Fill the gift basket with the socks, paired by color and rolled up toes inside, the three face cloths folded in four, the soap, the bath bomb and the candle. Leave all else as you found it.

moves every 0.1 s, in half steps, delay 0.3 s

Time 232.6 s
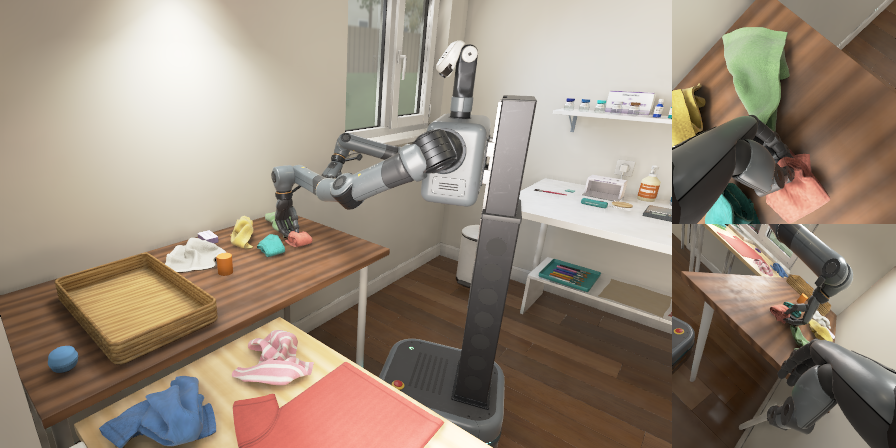C521 R498637699500600500443500418040t517518624i526576624m506575625r485575621e593598698 L463655621544575451551434445003t517461623i525441625m506442624r487445621e510596561

L500498500518500516500t499507500i500497500m500496500r500496500
L500500500519500516500t500503500m500498500
L500500500518500516500t500503500i500496500m500496500r500496500
L500500500518500516500t500501500i500497500m500498500
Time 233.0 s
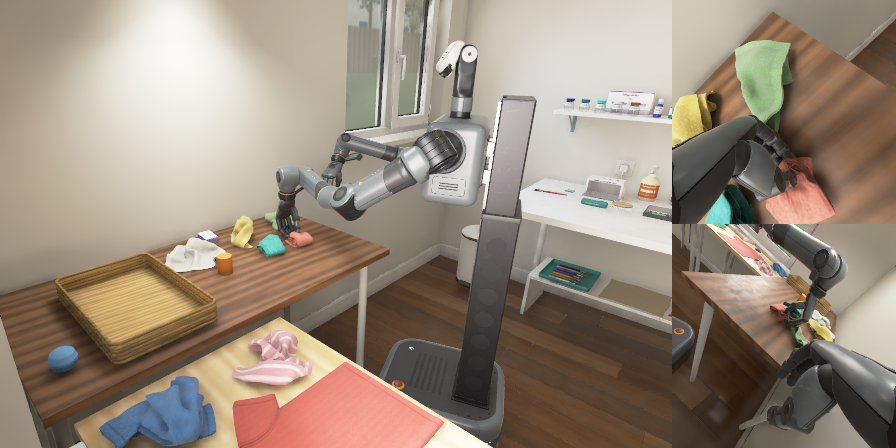C521 R498637700500600500443500418040t517518624i526576624m506575625r485575621e593598698 L463655621536584460557446438014t517469624i525438625m506438625r486439621e511602552

L500500500516500515500t500504500i500495500m500495500r500495500
L498500499513500511500t500502500i500498500m500498500r500498500
L497500501511500511500t500506500i500495500m500495500r500495500
L497500501513500511500t500503500i500498500m500498500r500498500
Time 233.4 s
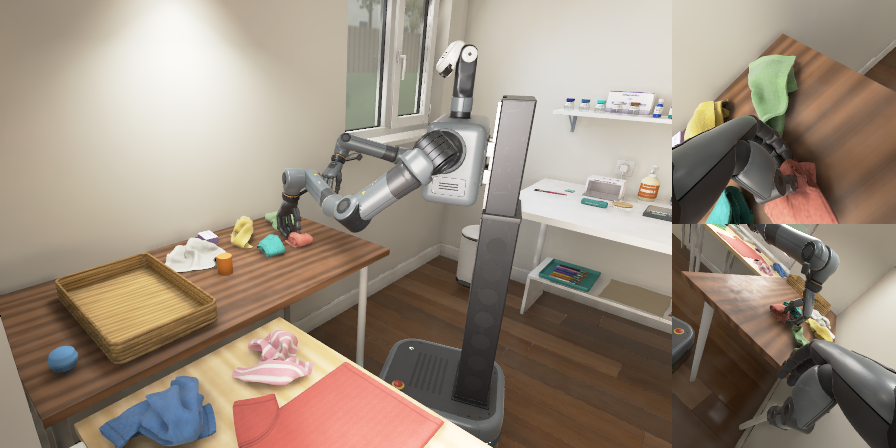C521 R498637700500600500443500418040t517518624i526576624m506575625r485575621e593598698 L463655622524593473563464431022t517473624i525434625m506434625r486434621e515609542

L497498501513500511500t500508499i501494500m500494500r499494500
L499498502512500509500t500507499
L500500500507500505500t500507499
hold
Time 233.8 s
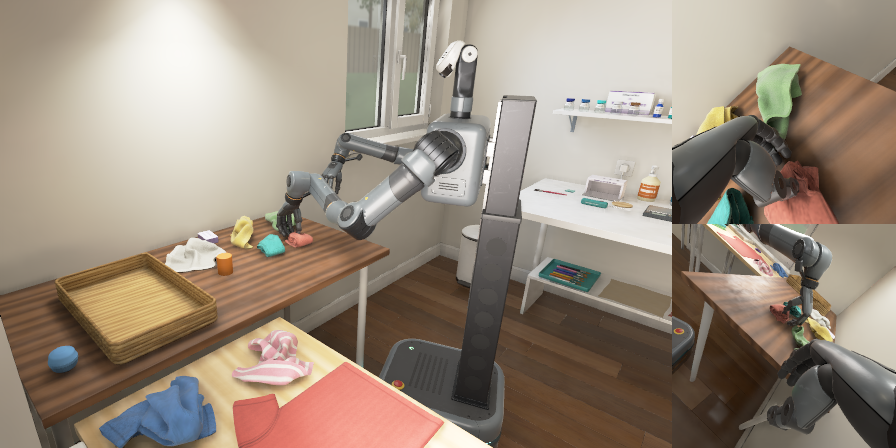C521 R498637700500600500443500418040t517518624i526576624m506575625r485575621e593598698 L462655623516597482565476428032t517478624i526430625m506430625r485430621e517612537

L500500500t500502500
Lt500500501
Lt500499501
Li500499500m500498500r500498500
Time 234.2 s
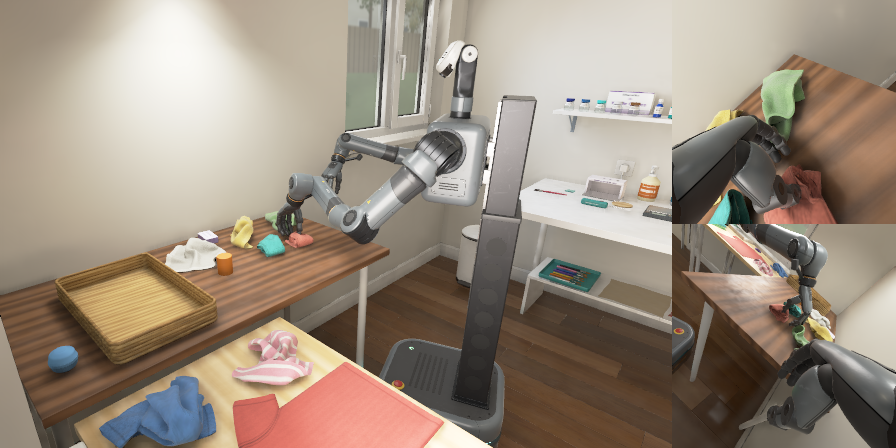C521 R498637700500600500443500418040t517518624i526576624m506575625r485575621e593598698 L462655623512598486566482427043t517485623i526425625m506426625r485425621e518613535

L500494500503500503500
L501488498505500504500t501501500i500497500m500497500r500497500
L501486498505500504500
L501486498507500505500t500502500i500497500m500497500r500497500
L502486501506500507500i500498500
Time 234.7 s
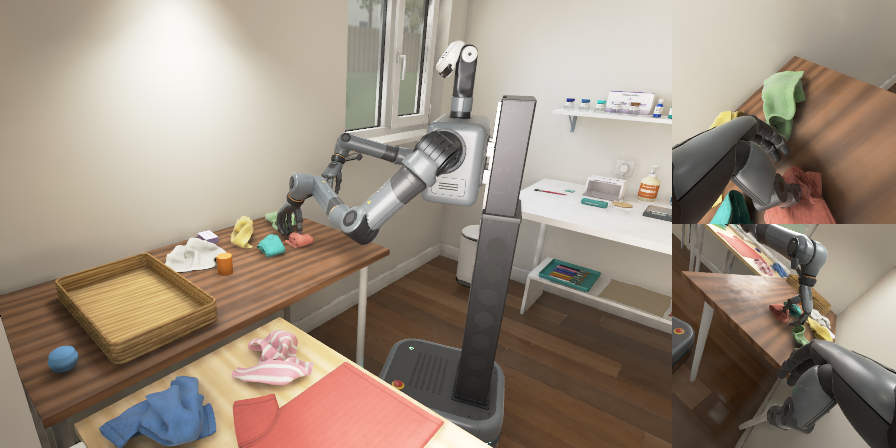C521 R498637700500600500443500418040t517518624i526576624m506575625r485575621e593598698 L462654623511599488566484427044t517484624i526424625m506424625r485423621e519613535

L503486499504500506500t499502500i500497500m500497500r500497500
L503482497505500504500t500503500i500497500m500497500r500497500
L505476493505500504500
L507474494505500504500t500504500i500496500m500496500r500496500
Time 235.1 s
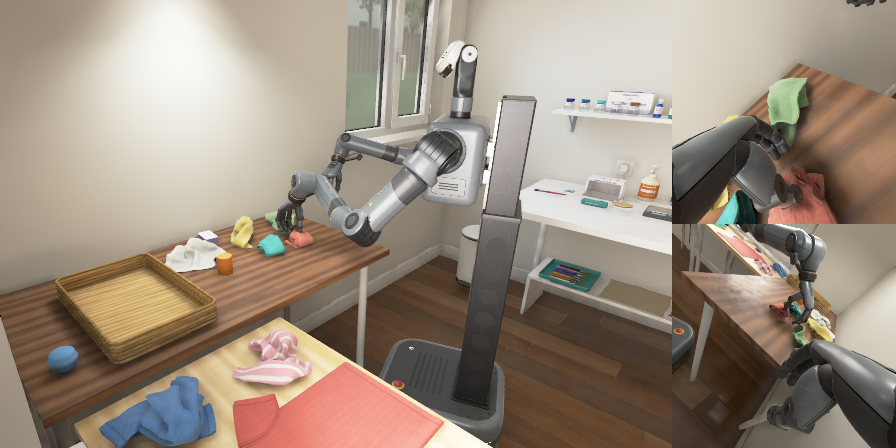C521 R498637700500600500443500418040t517518624i526576624m506575625r485575621e593598698 L462651623507599492567490426049t517486624i526421625m506421625r484421621e520614532

L507474494505500504500t500502500i500497500m500498500r500498500
L505476493505500504500t500505500i500495500m500495500r500495500
L505474493505500504500t500502500i500498500m500498500r500498500e500498483
L507474494505500504500t500506500i500495500m500494500r500494500
